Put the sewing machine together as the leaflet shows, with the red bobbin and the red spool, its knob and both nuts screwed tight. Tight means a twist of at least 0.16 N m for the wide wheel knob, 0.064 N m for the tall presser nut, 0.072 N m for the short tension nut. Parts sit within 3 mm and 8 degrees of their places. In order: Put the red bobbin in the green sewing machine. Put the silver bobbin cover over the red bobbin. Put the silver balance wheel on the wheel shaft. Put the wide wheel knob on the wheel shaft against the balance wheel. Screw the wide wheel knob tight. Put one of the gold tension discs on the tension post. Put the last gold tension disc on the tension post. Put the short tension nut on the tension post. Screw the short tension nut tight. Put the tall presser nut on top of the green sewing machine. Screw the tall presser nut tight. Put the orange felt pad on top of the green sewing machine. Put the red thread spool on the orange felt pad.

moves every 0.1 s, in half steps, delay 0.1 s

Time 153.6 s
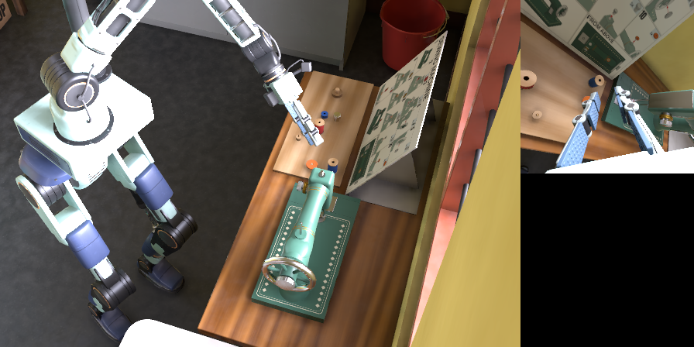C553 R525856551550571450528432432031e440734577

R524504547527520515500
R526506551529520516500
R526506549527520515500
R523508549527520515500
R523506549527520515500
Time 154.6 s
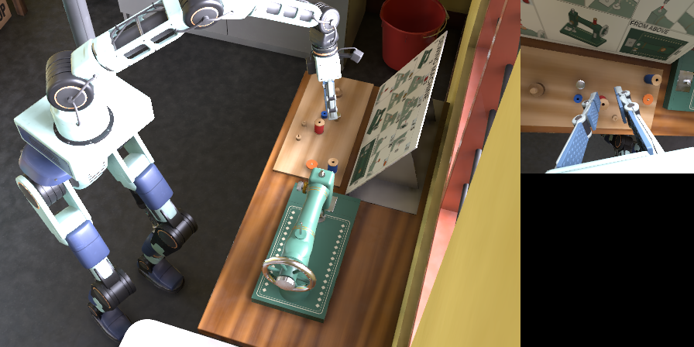C553 R539858580509598484506484402031e461753558

R526510546526518513500
R521514542523518511500
R512526525514512505500
R506532511507504501500
R502522504
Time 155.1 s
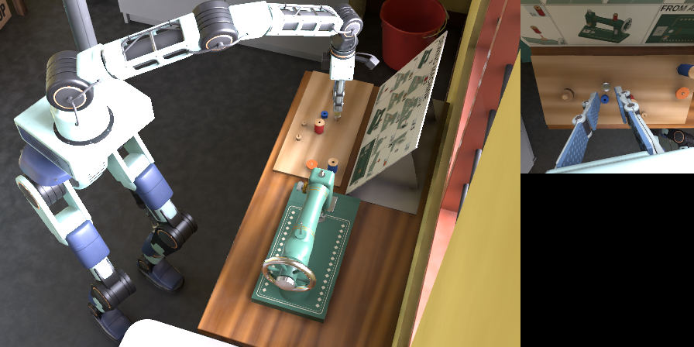C553 R544862588500600499494499400031e466766557

R501508501
hold
hold
R501516499
R503532500
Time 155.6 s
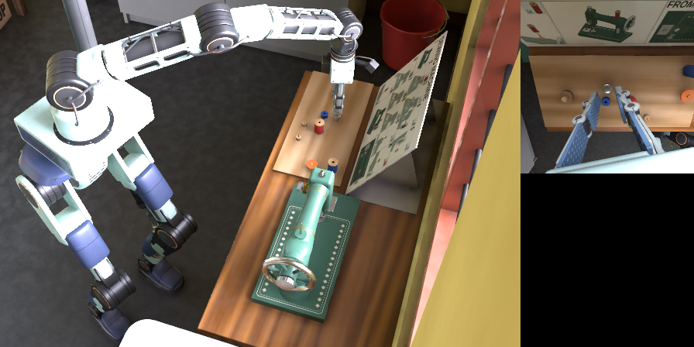C553 R544865589500600500494500400031e466768557

R503542500499500501500
R503540500
R500534500499500499500
R499524499
R500512500
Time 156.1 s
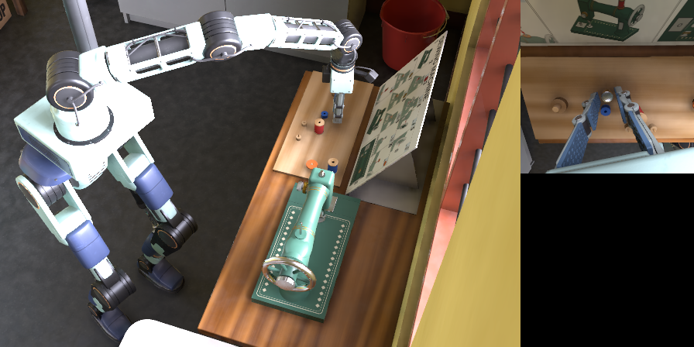C553 R544875589500600499494499400031e468774558

hold
hold
R500498500500500500479
hold
hold
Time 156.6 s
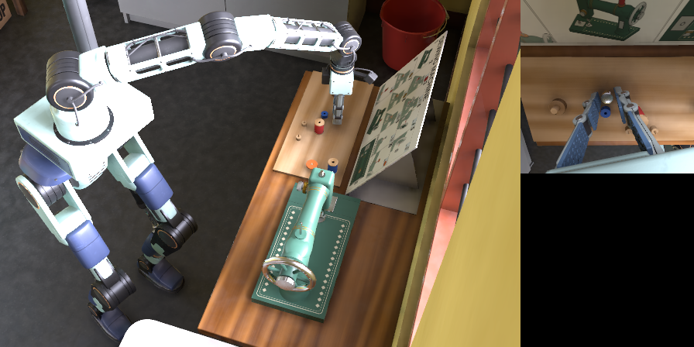C553 R544875589500600499494499400020e468775558

hold
hold
hold
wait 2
R500482500
R500462500
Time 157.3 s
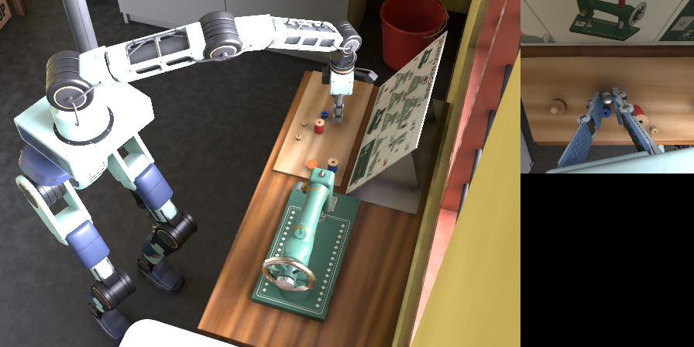C553 R544875589500600499494499400019e468774558

R500436494500498500500
R495424485500492500500
R489422459501482501500
R482430434500470503500
R480436419500464503500
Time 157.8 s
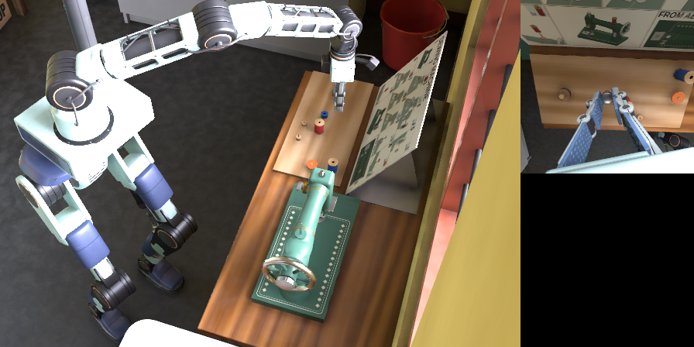C553 R543857582501600499504499400019e464758551

R479438417499462501500
R479440417499462501500
R480442419500462503500
R480442416500462503500
R479442417500462500500
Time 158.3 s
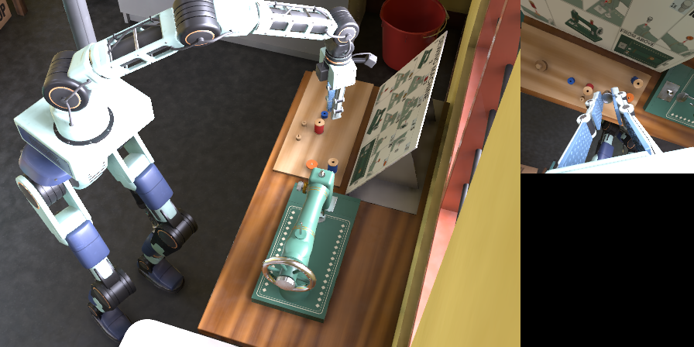C553 R537841560500600499539499408019e456742535

R479442420500462500500
R480440419499462501500
R480442419499462501500
R480442416499462501500
R480446413501462501500
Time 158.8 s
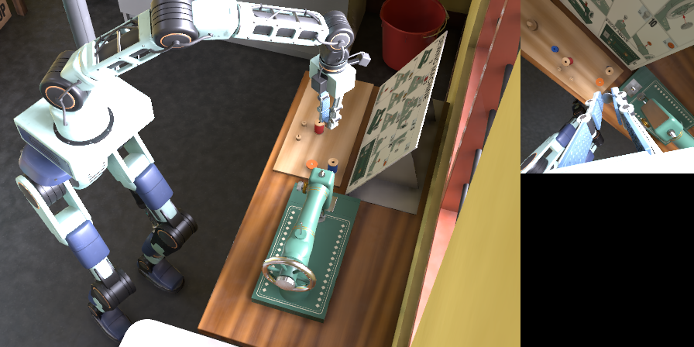C553 R532827540501600499566499425019e448734525

R484454414501464501500e474490451
R488466410499464501500
R493474405499462501500
R494484404500464500500
R497494412500468500500
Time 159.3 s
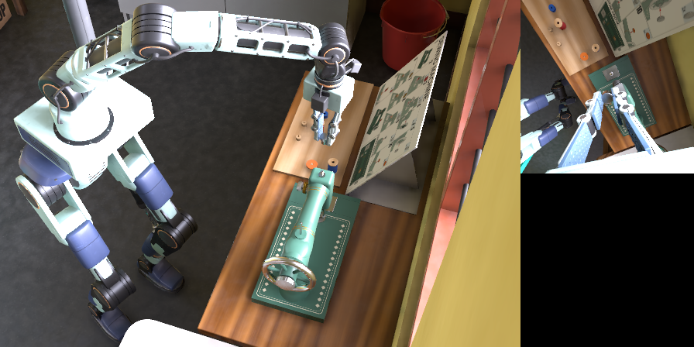C553 R528815516500600499588500453019e442732512

R497512445500480500500
R499526475499490499500
R500522492
hold
hold
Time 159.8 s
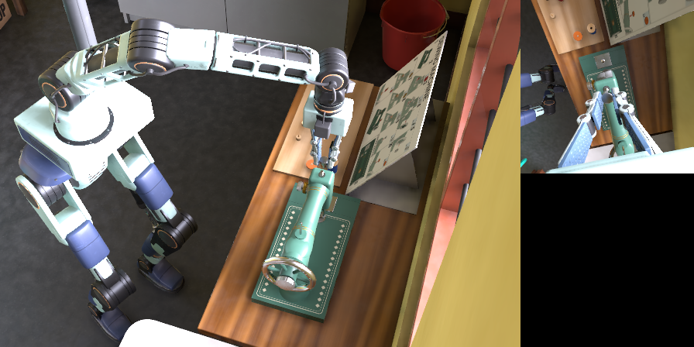C553 R528818502500600500595499469019e441734506

hold
R499506501
R497512500
R497514500
R497514500
R497512500
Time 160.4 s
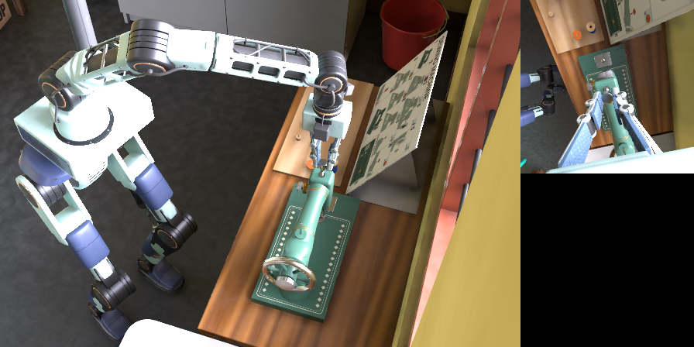C553 R527820502500600499595499469019e440734506

R497512500
R500510500
R500508500
R500504500
hold
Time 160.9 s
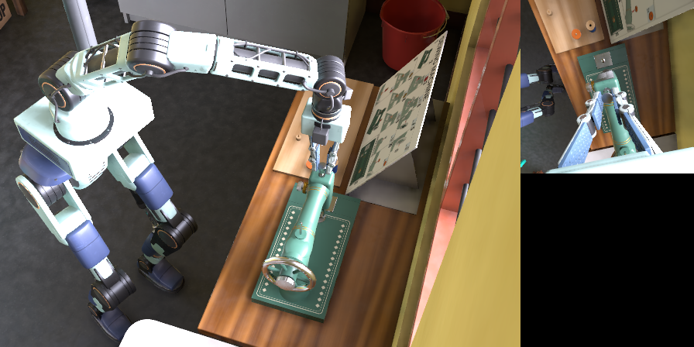C553 R527823502500600499595499469019e441734505

hold
R500504500
R501508501
R501508501
hold
hold
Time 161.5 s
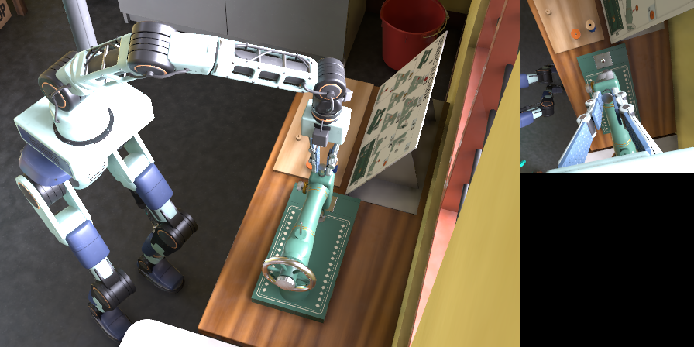C553 R527824502500600499595499469019e441735505

R500502500500542500500
R500502500500586500500
R500502500500602500500
R500502500500602500500
R500502500500604500500
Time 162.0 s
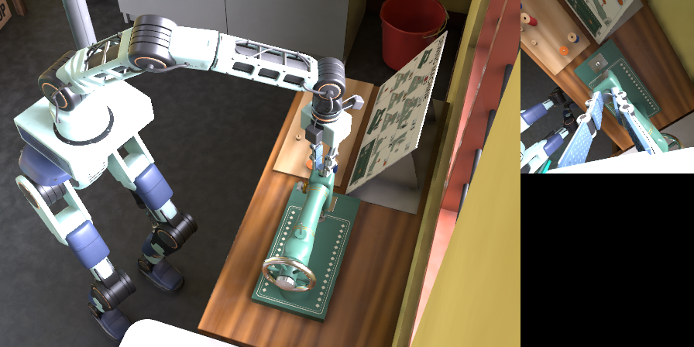C553 R527824502501600499560499420019e442733510

R500502500501602501500
R500502500501600501500
R501502501500604500500
R501502501500604500500e502496515
R501502501500604500500
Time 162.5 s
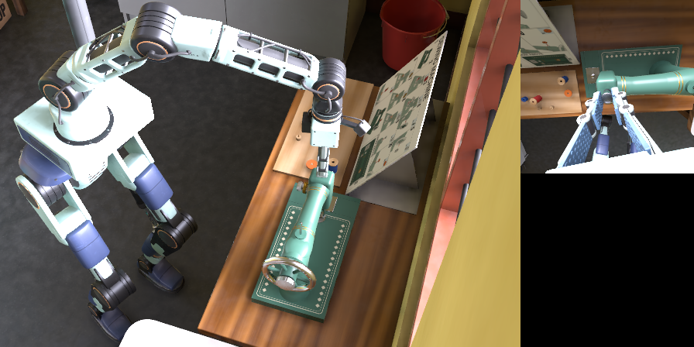C553 R527824502500600499468499405019e443731515

R501502501500602500500
R501502501500602500500
R501502501501602499500
R501502501501604499500
R501502501500602500500
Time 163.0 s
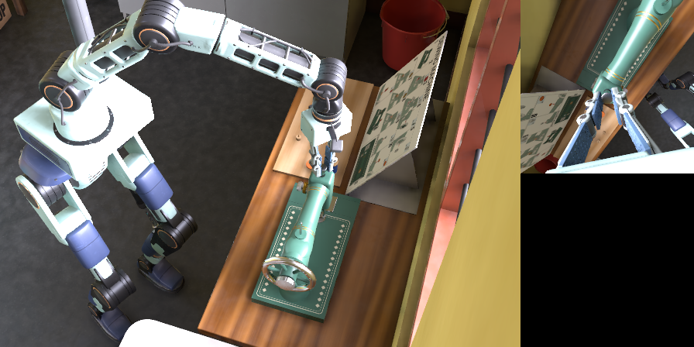C553 R527824502500600499407500463019e444731520

R501502501500604500500
R501502501500604500500
R501500501500602500500
R501500501501602499500
R501500501501596499500
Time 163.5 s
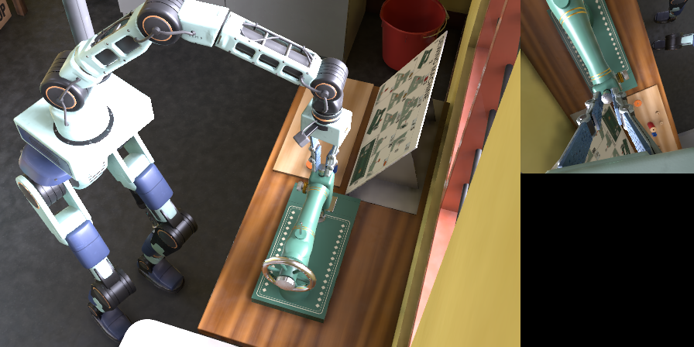C553 R527824502500600499416500555019e446731526

R501500501500560500500
R501500501500520500500
hold
hold
R501500501500498500514
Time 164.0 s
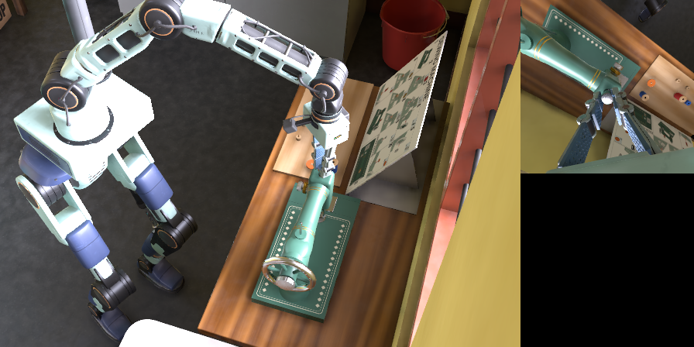C553 R527824502500600500450500587019e446731529

R501500501500500500511
hold
hold
R499500499500474500500
R500502500500430500500
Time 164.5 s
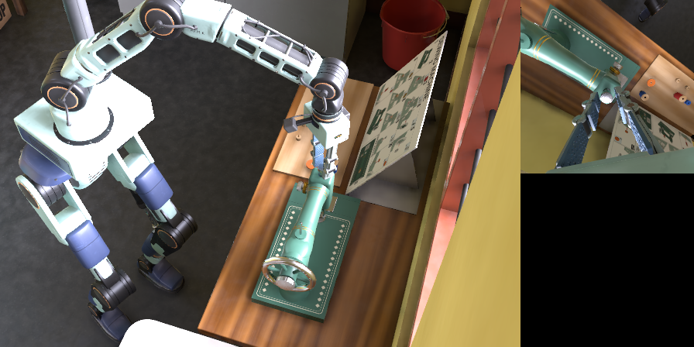C553 R527824503500600500450500587030e446731529

R500500500499398499500
R500500500499390499500
R500500500500388500500
R500500497499388501500
R499500499499390501500
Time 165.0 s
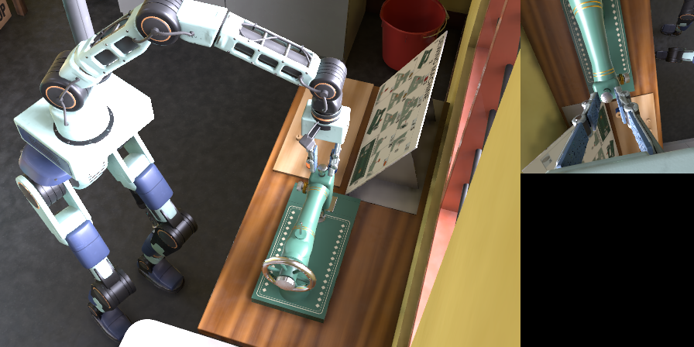C553 R527825503501600500402501518030e445730524

R499500501500388500500
R500500500500388500500
R501500499500390500500e493506469
R500500500500392500500
R500500500500390500500
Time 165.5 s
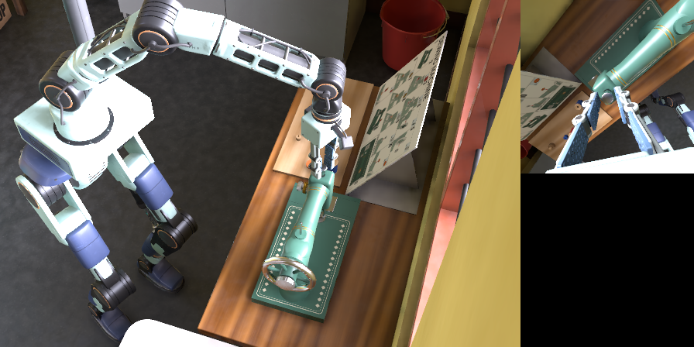C553 R527825502501600499435500424030e443731517

R500500500499390501500
R500500500499390501500
R500500500500390500500
R500500500500390500500
R500502500500390500500
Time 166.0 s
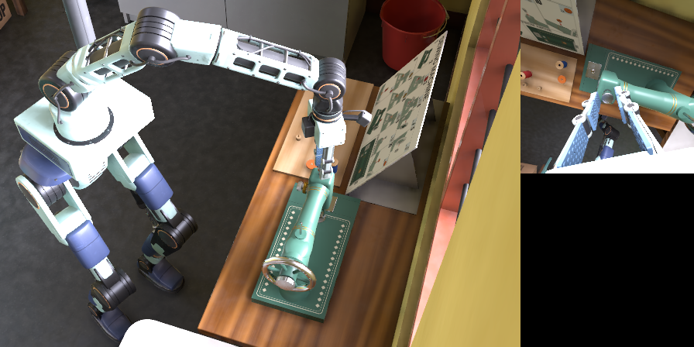C553 R527824502500600499532499405030e442733511

R500502500500392500500
R500500500500388500500
R500500500500388500500
R500500500500392500500e495514470
R500500500500390500500
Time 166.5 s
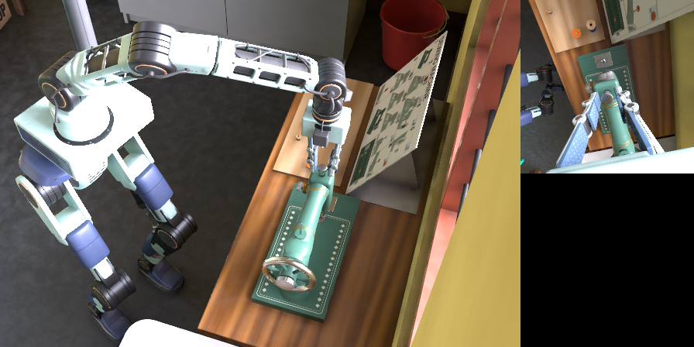C553 R527825503500600500600500490030e441736503

R499500499500392500500
R500500500500402500500
R500500500500430500500
R500500500500468500500
R499500501500490500500
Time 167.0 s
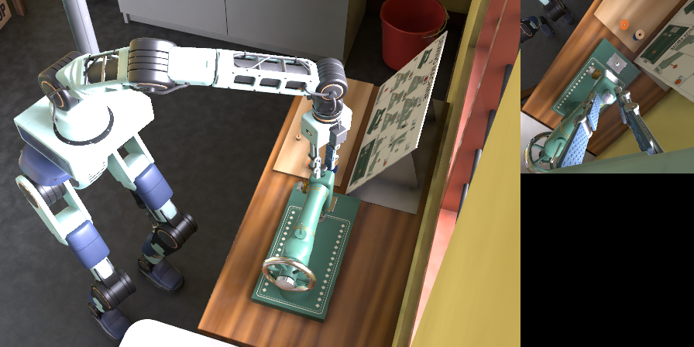C553 R527825502500600499577500564030e441739499

hold
R500500500500502500480
hold
hold
hold
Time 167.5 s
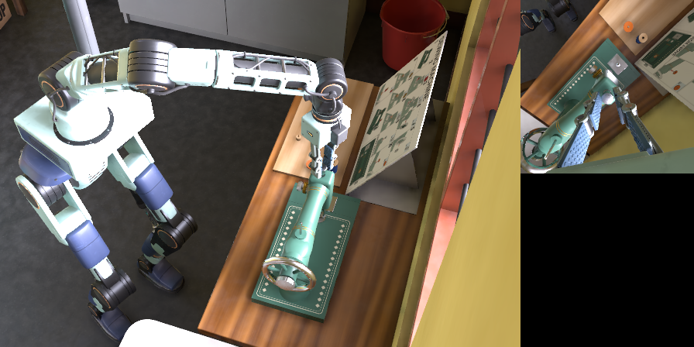C553 R527825502500600499574500567021e440739499

hold
hold
R500500500500524500500
R500500500500566500500
R500500500500596500500
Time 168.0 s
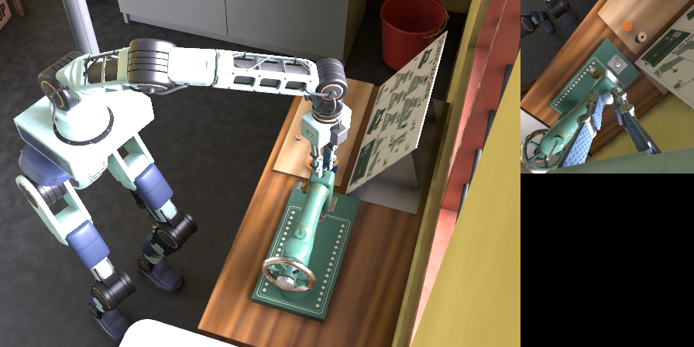C553 R527825502500600500579500562020e440739499

R500500500500606500500
R500500500500608500500
R500500500500606500500
R500500500500610500500
R500500500500608500500e502492518
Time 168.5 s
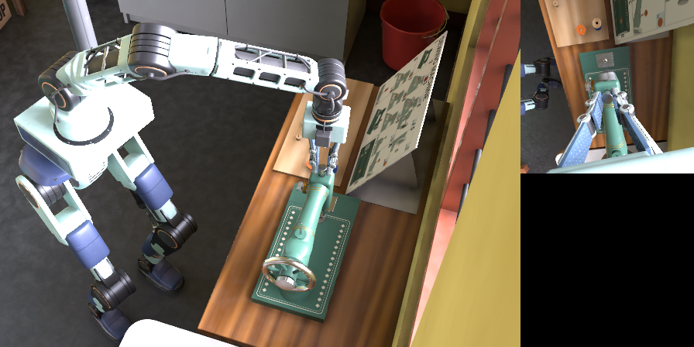C553 R527825502500600500596500471020e441735505

R500500500500608500500
R500500500500608500500
R500500500500610500500
R500500500500606500500
R499500501500606500500
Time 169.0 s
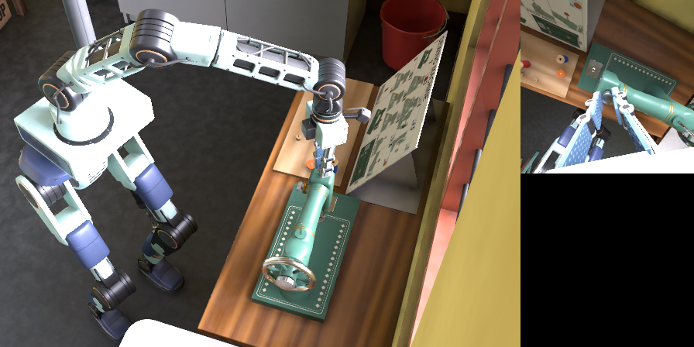C553 R527825502500600499515499401020e442732513

R499500501500606500500
R499500501500606500500
R499500501501606499500
R500500503501608499500
R500500503500608500500
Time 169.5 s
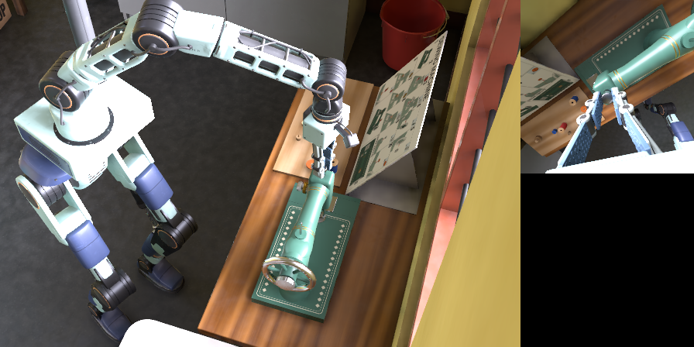C553 R527825502500600499431500427020e443731518

R500500503501608501500
R500500503501608499500
R500500503501608499500
R501500501500606500500
R501500501500608500500e505500515
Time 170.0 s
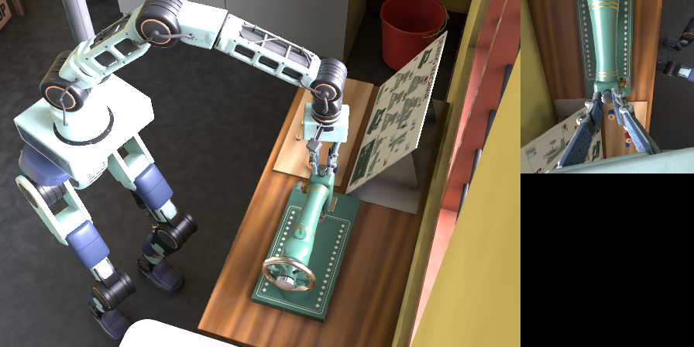C553 R527825502500600499402500520020e445731524

R503500503501610499500
R503500503501606499500
R503500503500608500500
R503500503500582500500
R503500503500538500500
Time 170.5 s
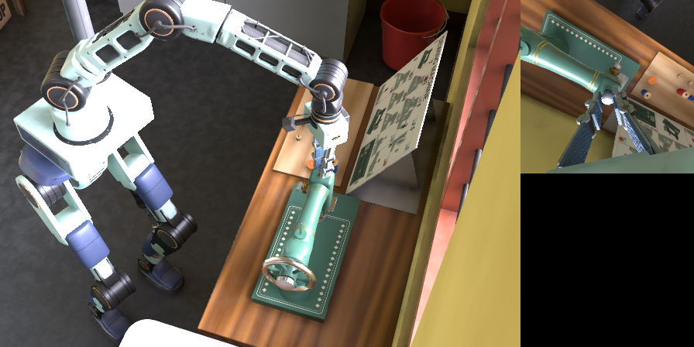C553 R526825502500600499466501594020e447731530

hold
hold
R503500503501500499514
R503500503501500499510
R500500500500498500500
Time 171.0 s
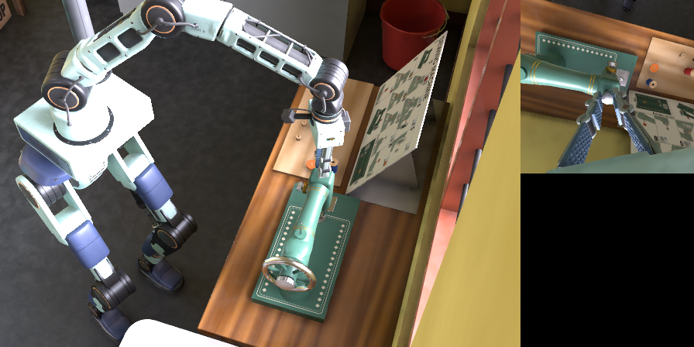C553 R527825502500600499483501599022e447731531

hold
R500500497500492500500
R500500500500454500500
R500500500500412500500
R500500500500392500500
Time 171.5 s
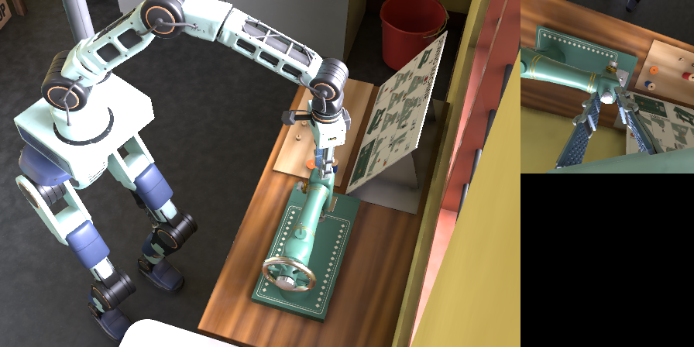C553 R527825503500600500460500592030e446731529

R500500500499388499500
R500500500499390499500
R500500500499390501500
R500500500499390501500
R500500500500388500500
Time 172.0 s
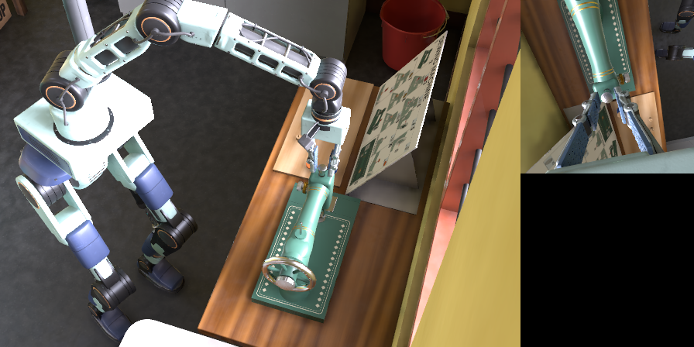C553 R527825502500600499401500512030e445730523

R500500500500388500500
R500500500500390500500
R500500500500390500500
R499500499500390500500
R500502500499392501500
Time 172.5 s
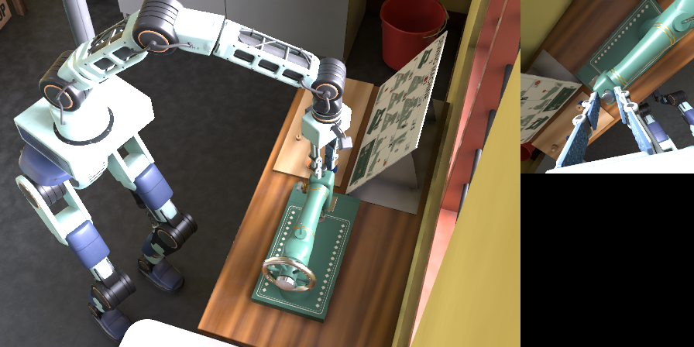C553 R527825502501600499440500420030e443731516

R500502500499388501500
R499500501500388500500
R500498500500392500500e493510469
R500500500500390500500
R500502500500390500500
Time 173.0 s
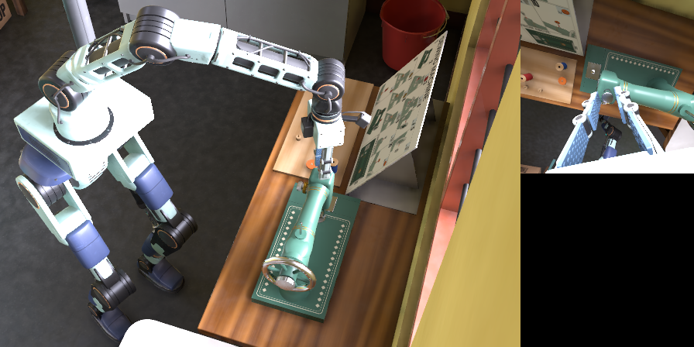C553 R527825503500600499539499408030e442733509

R500500500500388500500
R500498500500390500500
R500500500500390500500
R499502499499388499500
R500500500499390499500
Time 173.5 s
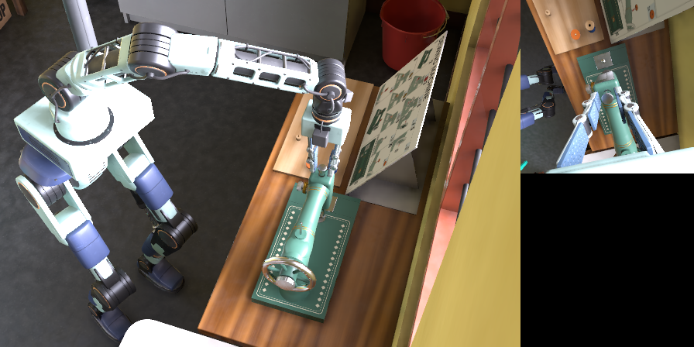C553 R527825503500600500599500487030e441736503

R500500500500392500500
R500502500499408501500
R500500500500430500500
R500500500500462500500
hold
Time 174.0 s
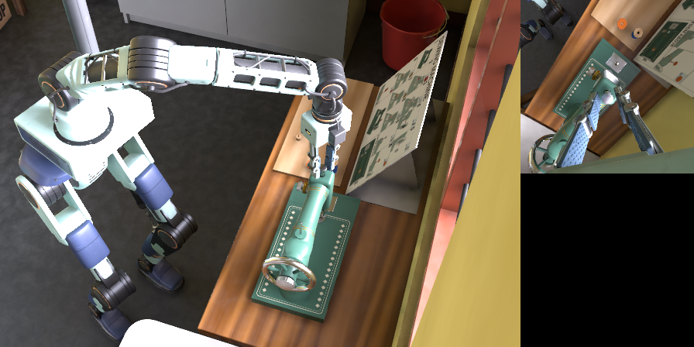C553 R527825503500600499579500561030e440738499

R501500501500498500500
R500498503500500500480
hold
R500500500
hold
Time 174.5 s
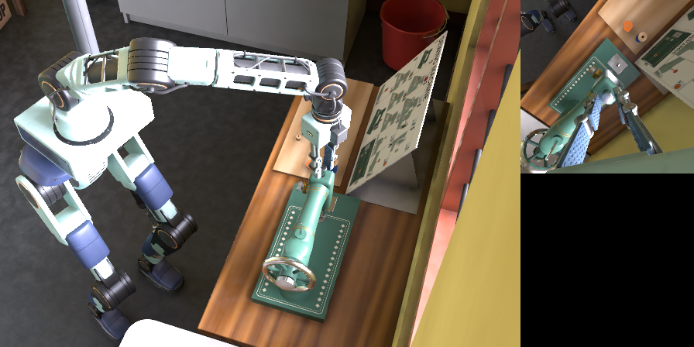C553 R527825503500600499575500566022e440739499

hold
hold
R500500500500508500500
R500500500500546500500
R500502500500584500500
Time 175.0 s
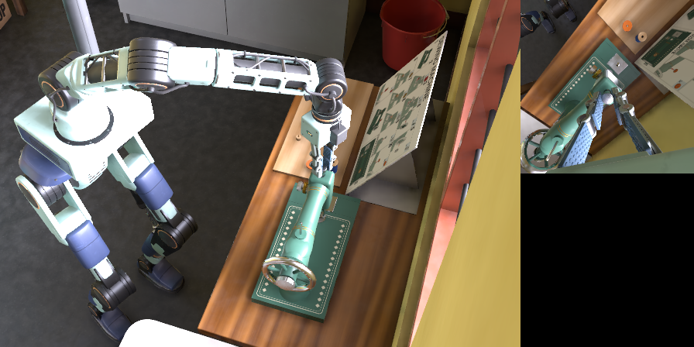C553 R527825502500600499579500561020e440738500

R500502500500604500500e502490515
R500502500500606500500
R500500500500610500500
R500500500500608500500
R500500500500608500500
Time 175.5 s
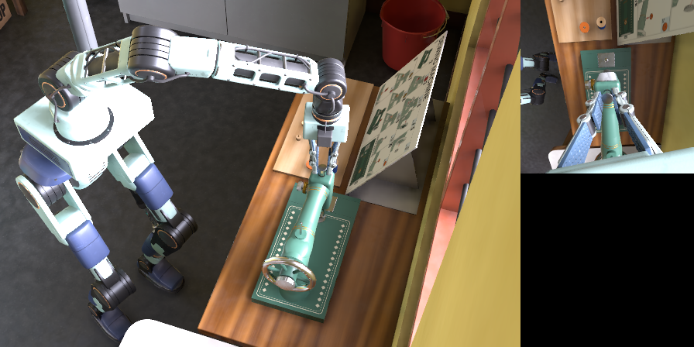C553 R527825503500600499595500468020e441735506

R500500500500608500500
R500500500500606500500
R500500500500608500500
R500500500500608500500
R499500501500606500500
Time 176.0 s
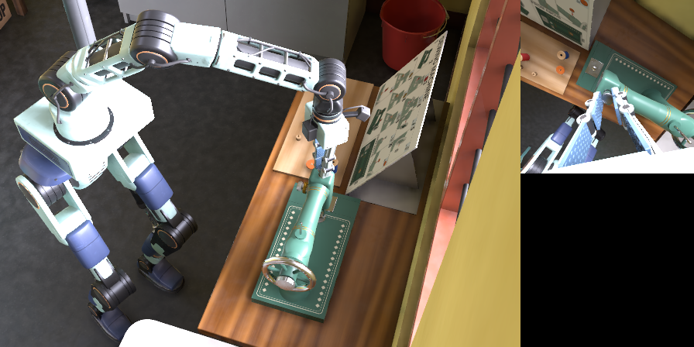C553 R527825502500600499532499405020e442733511

R499500501501608499500
R499500501501606499500
R499500501500608500500
R500500503500608500500
R500500503500608500500
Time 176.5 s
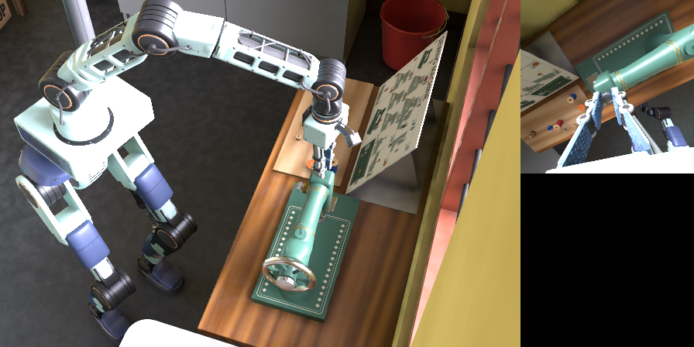C553 R527825502500600499437500422020e443731518

R500500503503608500500e505500515
R500500503501608499500
R500500503500608500500
R500500503500608500500
R500500503501608499500
